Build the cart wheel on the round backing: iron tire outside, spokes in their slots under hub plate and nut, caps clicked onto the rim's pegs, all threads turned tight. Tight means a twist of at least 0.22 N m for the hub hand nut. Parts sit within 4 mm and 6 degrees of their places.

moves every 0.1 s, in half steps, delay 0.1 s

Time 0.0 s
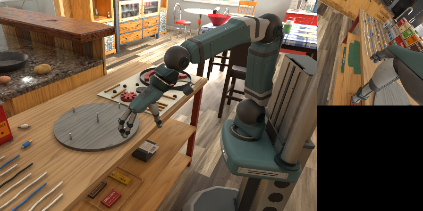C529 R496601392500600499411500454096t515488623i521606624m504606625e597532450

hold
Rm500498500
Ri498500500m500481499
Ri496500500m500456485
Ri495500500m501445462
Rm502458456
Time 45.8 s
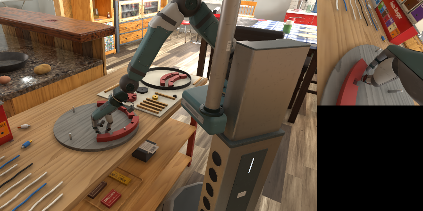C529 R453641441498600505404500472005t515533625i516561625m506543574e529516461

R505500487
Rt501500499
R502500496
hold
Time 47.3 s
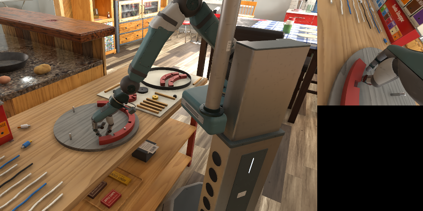C529 R454641438498600505405500470005t515532625i516561625m506544574e529516460

R498482504
R500468504
R503456506t500494500i499505500
R512446525502502501500t500485500i499515500
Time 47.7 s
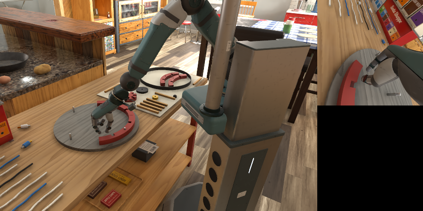C529 R453636439498600505405499470005t515532625i516562625m506544574e531514461

R523448549504504502500
R540466581505506503500
R554488606507510504500i500503500
R559498618509512505500
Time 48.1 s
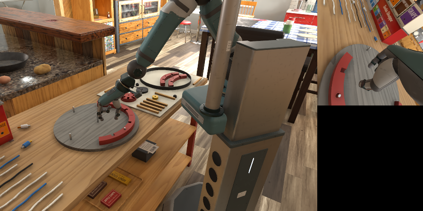C529 R460628451496600508404498474026t515518625i515576625m506544574e540506466

R559500623512514504500
R560502624512516504500
R560502625512516504500
R560500625512518502500
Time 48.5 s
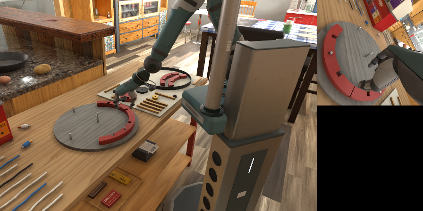C529 R472628476494599515401496484027t515518625i515576625m506544574e548501474

R560500628512520502500
R560502628511522501500
R560502628512522499500
R560502628513524500500
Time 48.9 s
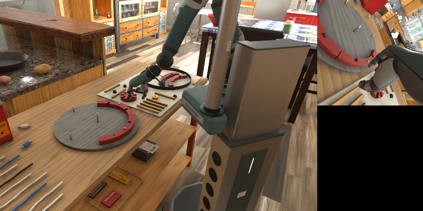C529 R484628501495597523400495498027t515518625i515576625m506544574e554499482

R562500629513524500500
R562500629513524498500
R562500629514524496500
R560500628514524496500
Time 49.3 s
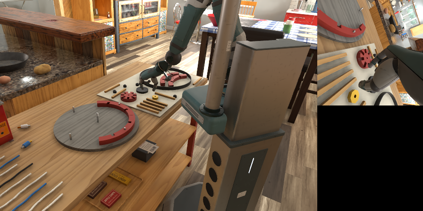C529 R497628526500595532401496515027t515518625i515576625m506544574e558498489

R562500629514524496500
R562502629512524495500
R562502629512522495500
R563500627513520493500
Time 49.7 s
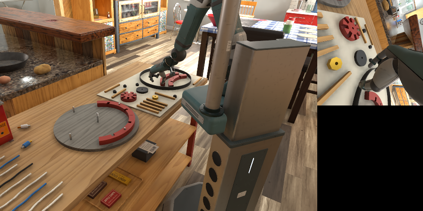C529 R509628552509592538405497531027t515518625i515576625m506544574e560500498

R563500627513518493500
R563502627513518493500
R563502627511516492500
R564502626511514492500
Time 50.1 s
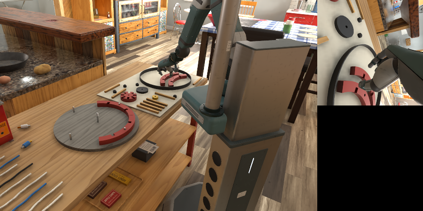C529 R521628578518588544410498543027t515518625i515576625m506544574e562503508

R561504619511512492500
R546524591508508493500
R529544556505504496500
R515548526
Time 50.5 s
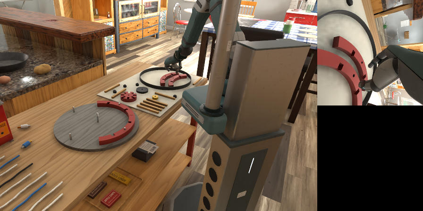C529 R532631599526584547413500549027t515518625i515576625m506544574e565508520

R506538510
R504522502
R502508501500500500500
hold
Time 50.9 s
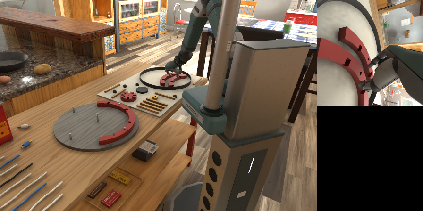C529 R533638601527584547413500550027t515518625i515576625m506544574e563514526

hold
R500510500
R500522500
R500526500
R500524500
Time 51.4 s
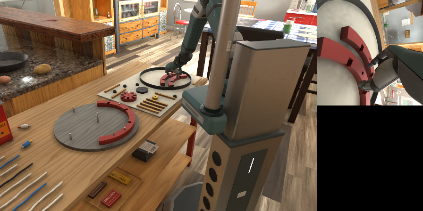C529 R533640601527584547413500550027t515518625i515576625m506544574e562515528

R500518500
R500514500
R500508500
hold
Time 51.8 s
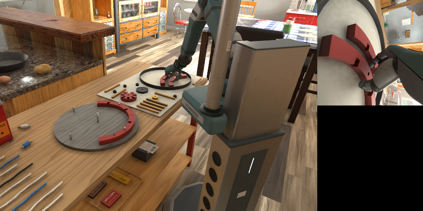C529 R533644601527584547413500550027t515518625i515576625m506544574e561518530

hold
Rt500507500i500495500
hold
Ri500494500
Rt500505500i500494500
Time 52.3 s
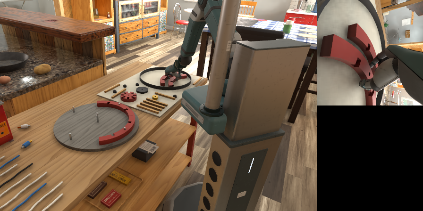C529 R533644601527584547413500550021t515522625i515573626m506543574e561518530

Rt500505500i500494500
Rt500505500i500494500
Rt500500499i500494500
Rt501505499i501495499
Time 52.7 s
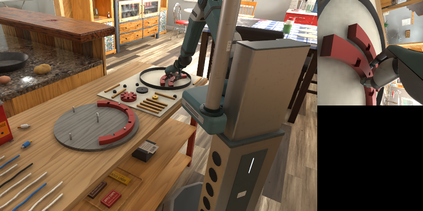C529 R533644601527584547413500550014t515527625i515567626m506543574e561518530

Rt501512497i502489497m500500497
Rt502520494i503484494
Rt501520494i502483494m500500497
Rt501520494i502482494m500500497
Rm500500497
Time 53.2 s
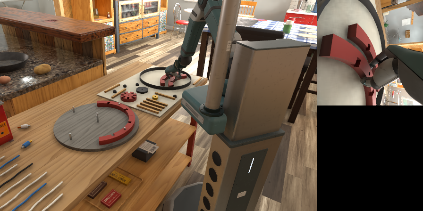C529 R533644601527584547413500550011t515528624i516565625m506544571e561518530

Rm500500497
Rm500500497
R500496500
R500480500m500500497
R501458498
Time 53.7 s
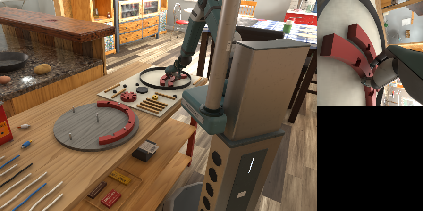C529 R533644601527584547413500550011t515528624i515565625m507544567e561518530

R498432495m500500497
R491418486500498500500
R473434458500490500500
R453462427500484500500m500501499
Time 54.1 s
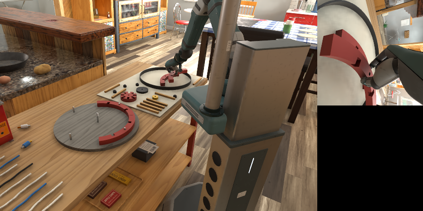C529 R532632599527584548413500549011t515528624i515565625m507544564e564510522

R440484409500478500500
R438496405500476500500
R436500404500476500500
R436500404500476500500
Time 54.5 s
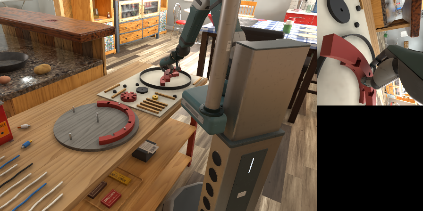C529 R521627582520584551407500536012t515528624i515565625m507545563e563504511

R435502401498474499500
R435502401500474500500
R433502400499472502500
R433500400500472500500
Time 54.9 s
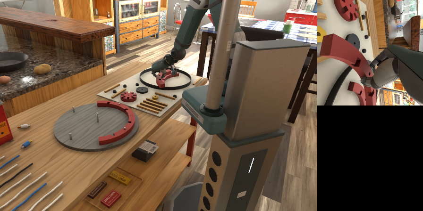C529 R508627563510583554402500518012t515528624i515565625m507545563e559502503

R433500400500470500500
R433500400498472499500
R433500400497472501500
R433500400499470502500
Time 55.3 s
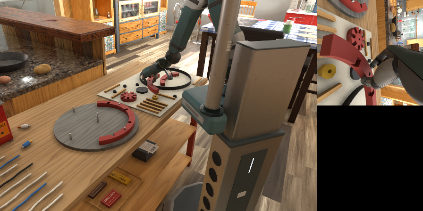C529 R495627543499584555400500498012t515528624i515565625m507545563e555501496

R434500399500470500500
R434502399500472500500
R434502399499472502500
R434500399499472502500
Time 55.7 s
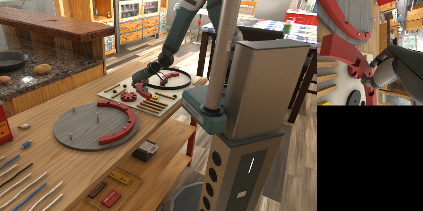C529 R481627523488584554403500477012t515528624i515565625m507545563e550501489

R433500398498472499500
R434500399498474499500
R434500399499474502500
R434500399499476502500
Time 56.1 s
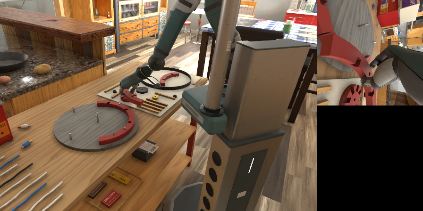C529 R468627503478584550409501459012t515528624i515565625m507545563e545503483

R436500400500476500500
R435500397500478500500
R435500397499478502500
R436500400499480502500
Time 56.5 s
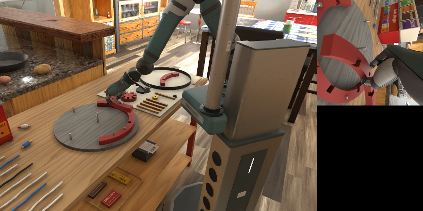C529 R454627483470584546417501444012t515528624i515565625m507545563e539506476

R438500400498482499500
R436500400498482499500
R436500400499482502500
R438500400499482502500
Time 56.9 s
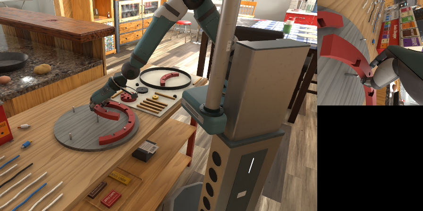C529 R438627460463584540427501432012t515528624i515565625m507545563e531513467

R438500400499484502500
R440500404500486500500
R449512418500488500500
R462524436499492502500
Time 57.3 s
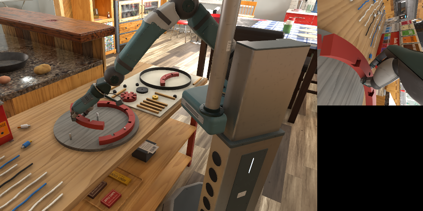C529 R427627443460584536434501425012t515528624i515565625m507545563e526519461

R481530464499496502500
R494530485
R502520496
R503510499
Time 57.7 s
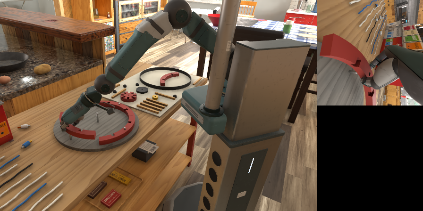C529 R421633434458584535437500423012t515528624i515565625m507545563e521525457

R501502498
hold
hold
hold
R501502503501500498500
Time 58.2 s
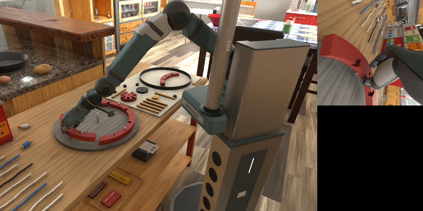C529 R421634434458584534437500423012t515528624i515565625m507545563e520526456

R501504503
R501508503
R502510501
R500516500
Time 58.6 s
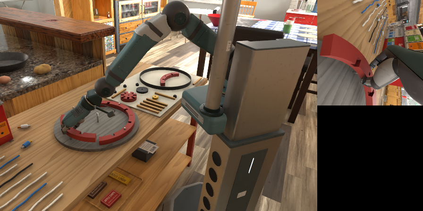C529 R422636434458584535437501423012t515528624i515565625m507545563e520527456

R500522500
R500526500
R502524501
R502518501
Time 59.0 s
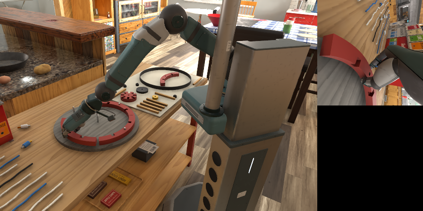C529 R421641434459584535437501423012t515528624i515565625m507545563e518530456

R500512500
R500506500
hold
R502500501
